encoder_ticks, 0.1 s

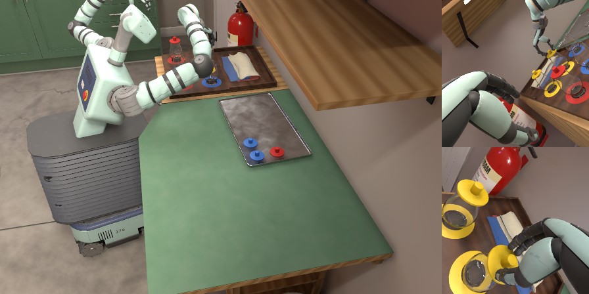R joints 132 39 -60 90 112 -116 103, 598 48 142, 0 0 -100, 97 25 0, 32, tips 13 16 105, 18 61 106, 4 61 105. L joints 145 143 -70 117 163 -89 10, 396 388 222, 34 -25 -91, -73 53 -42, 52, tips 13 -7 105, 18 -71 106, 4 -72 106. Torso joints 29. Base. Camera 3 -1502 943, 30 70 -65, 92 -40 0
3549,2491,1364,3075,3326,727,3218,32,13,16,105,18,61,106,4,61,105,3696,3671,1253,3382,3899,1037,2158,52,13,-7,105,18,-71,106,4,-72,106,29,0,0,2048

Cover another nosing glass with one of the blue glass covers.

3549,2491,1364,3075,3326,727,3218,38,13,14,105,18,63,106,4,64,105,3696,3671,1253,3382,3899,1037,2158,52,13,-7,105,18,-72,106,4,-72,106,29,0,0,2048
